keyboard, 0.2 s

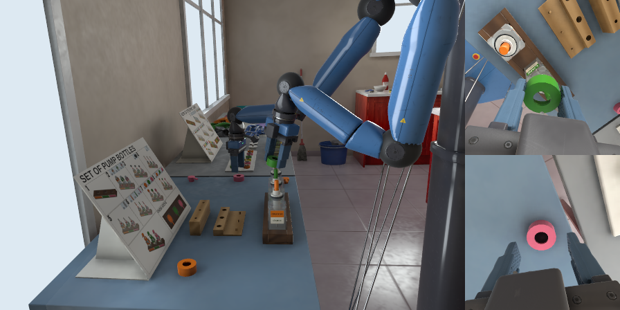R 4 440 1453, 0 100 0, 36 0 93, 66. L 114 289 1007, -19 97 12, -56 -21 80, 46. Base. Camera 499, -1 26 97, 100 5 0

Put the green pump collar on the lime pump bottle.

L> d5 f17 w25 k2 q2 l4 x15
